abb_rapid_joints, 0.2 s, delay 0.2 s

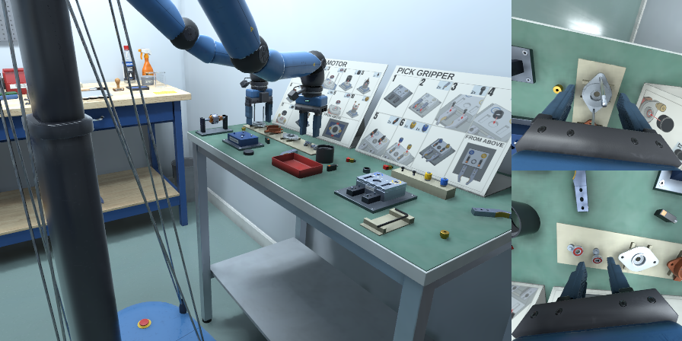R joints -9 31 58 0 -89 0, 610 -130 49, 0 0 -100, -17 99 0, 38. L joints -6 40 39 0 -79 -94, 644 158 32, 0 0 -100, 98 -18 0, 78. Torso joints 843. Base. Camera -353 -926 380, 63 69 -36, 74 -67 1
T_ROB_R: MoveAbsJ [-9.2,31.2,57.6,-0.2,-88.9,-0.5], vmax, fine, tool0;
T_ROB_R: g_MoveTo 38.5;
T_ROB_L: MoveAbsJ [-5.8,40.2,38.5,0.0,-78.5,-94.3], vmax, fine, tool0;
T_ROB_L: g_MoveTo 78.0;
Set_torso [843.4];
Set_base [0.0,0.0,0.0];

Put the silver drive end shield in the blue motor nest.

T_ROB_L: MoveAbsJ [-5.9,40.7,36.4,0.0,-76.9,-94.2], vmax, fine, tool0;
